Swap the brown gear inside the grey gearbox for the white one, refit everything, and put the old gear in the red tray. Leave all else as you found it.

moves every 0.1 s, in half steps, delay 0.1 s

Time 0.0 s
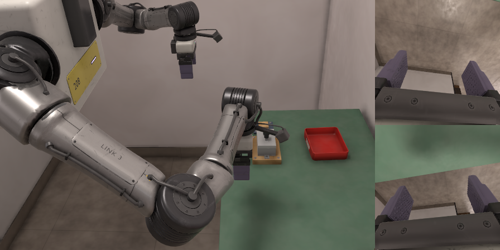C534 R521663441500600500490500400094e487624367 L490641538500600500490500401094e439614599

hold
B500500495
B500500483
B500500467
B500500452
B500500441
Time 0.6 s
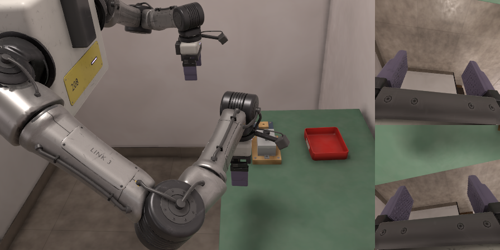C534 R519663432500600500481500402094e479624361 L496641531500600500481500402094e452614596

B500500433
B500500430
B500500432
B500500439
B500500451
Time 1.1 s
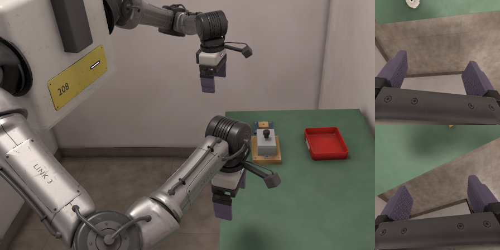C534 R509663404500600500456500410094e453624347 L512641505500600500456500410094e484614582

B500500465
B500500481
hold
hold
hold
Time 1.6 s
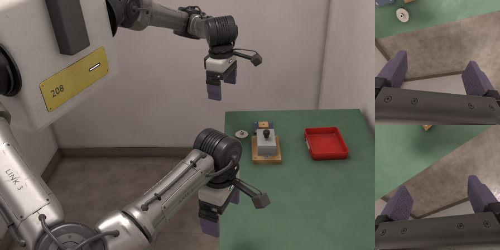C534 R506663399500600500452500412094e445624345 L515641501500600500452500413094e492614577

hold
hold
hold
L503502497500496500500
L508506493499488502500e507498498
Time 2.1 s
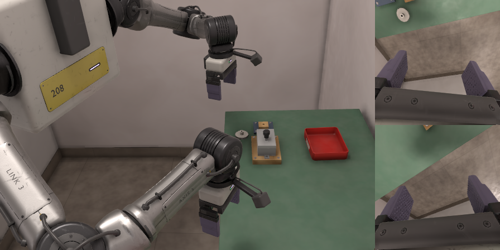C534 R506663399500600500452500412094e445624345 L515641500500600500453500412094e492615576

L512510489497478503500e511494496
L516512487497470503500e516494490
L521516484497462503500e519496489
L526520480497454503500e523492488
L529524480499446504500e526488487
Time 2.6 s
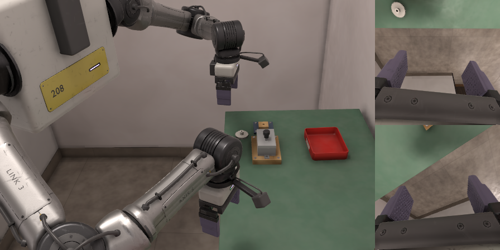C534 R506663399500600500452500412094e445624345 L519645496497600498481497402094e497613574

L532526479499440504500e527486486
L535528482500436503500e527484489
L538530484502432504500e528484487
L540532489502430504500e528482484
L542532493503428503500e527478489
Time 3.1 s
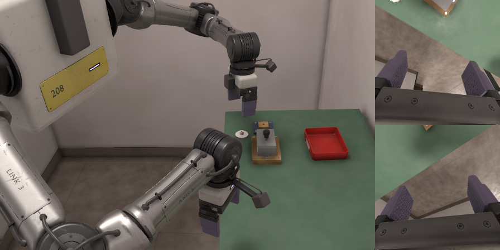C534 R506663399500600500452500412094e445624345 L529653492495600496541499409094e504609570

L542532498504428501500e524478489
L544530502506428499500e522478492
L542528505504432498500e519478492
L539524509504436498500e517478495
L537522512504442498500e514482496
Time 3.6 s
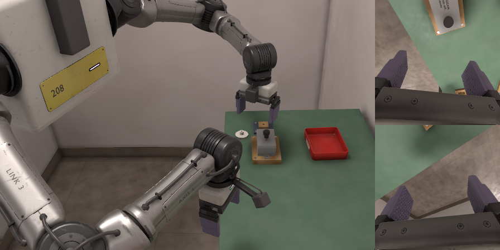C534 R506663399500600500452500412094e445624345 L541661493497600498588502452094e510604568

L534518515503448497500e511484496
L530516514503456497500e508484499
L523512513503466497500e507488498
L517508508503476497500e506490499
L509504505501486498500
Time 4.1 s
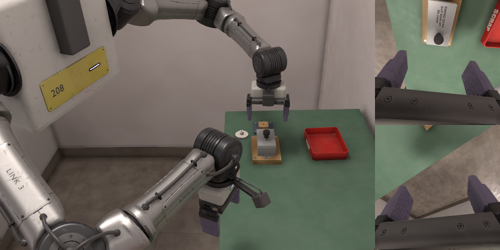C534 R506663399500600500452500412094e445624345 L548665496500600500599500488094e513600567

hold
L500500500
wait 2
L499510502500500500460
L498524506500500500460
L497546513500500500460
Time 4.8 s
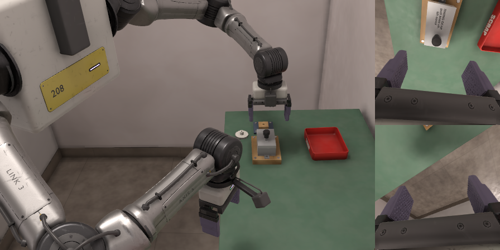C534 R506663399500600500452500412094e445624345 L548666497500600500599500490094e512601567

L497562516500500500460
L496564512500500500460
L497556507500500500461
L499538502
L500522500
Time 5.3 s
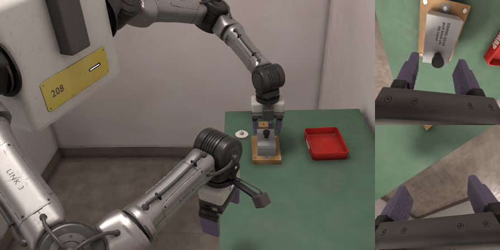C534 R506663399500600500452500412094e445624345 L547681499499600500599501490050e511606566

L502510501
hold
L500500500
hold
L500500500500500500466
hold
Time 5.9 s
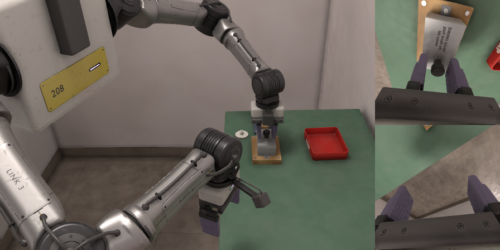C534 R506663399500600500452500412094e445624345 L547683499500600500599500490034e511607566

hold
hold
hold
hold
hold
hold
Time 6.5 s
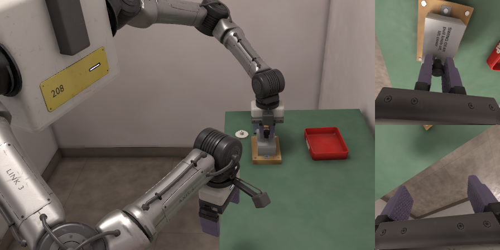C534 R506663399500600500452500412094e445624345 L547683499500600500599500490019e511607566

L500498500
L500494500
L500490500
L500488500
L501482498
L500476500
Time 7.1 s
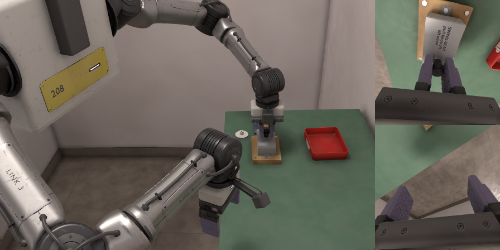C534 R506663399500600500452500412094e445624345 L547681499500600500599500490019e511605566

L500480500
L500482500
L501482498
L500486500
L500490500
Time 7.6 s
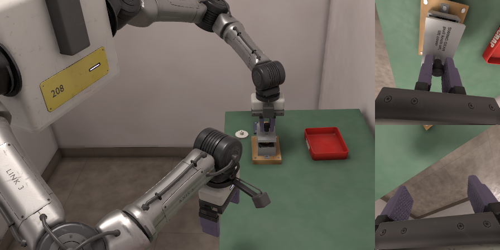C534 R506663399500600500452500412094e445624345 L547676499500600500599500490019e511603567

hold
L500498500
hold
hold
L500484500
L501466506
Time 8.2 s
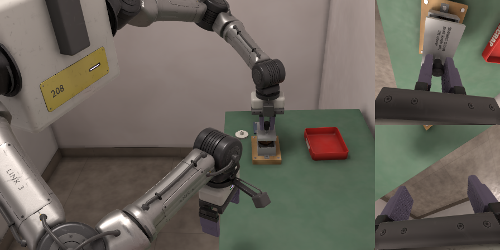C534 R506663399500600500452500412094e445624345 L547674499500600500599500490019e511603568

L505452529497500500500
L507448555494500501500
L509458582493500499500
L510478596492500501500
L509512587493498502500
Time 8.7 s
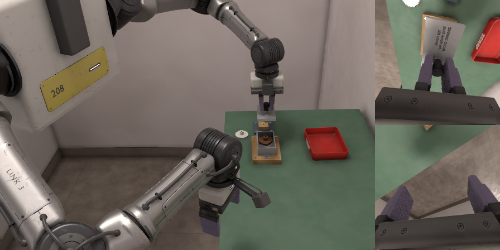C534 R506663399500600500452500412094e445624345 L549664515500600495599500490019e504587579

L507546567494498501500
L505578542
L501594521
L499590507500500500500
L500570500
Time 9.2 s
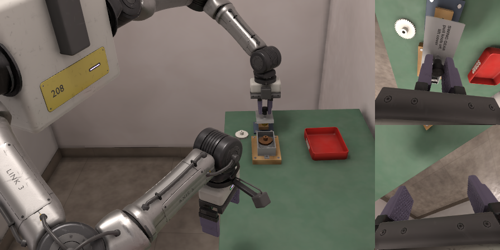C534 R506663399500600500452500412094e445624345 L550683526499600492600500491019e503592578

L500544500e507522488
L500522500
L502508501
hold
hold
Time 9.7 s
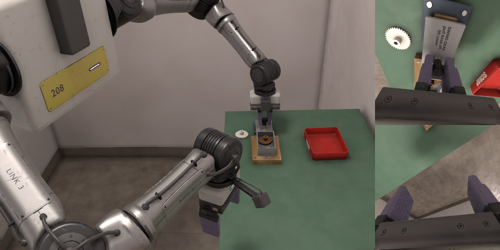C534 R506663399500600500452500412094e445624345 L550689526499600492600500491019e504595577

L500500500500500500515
hold
hold
hold
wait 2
L501498498
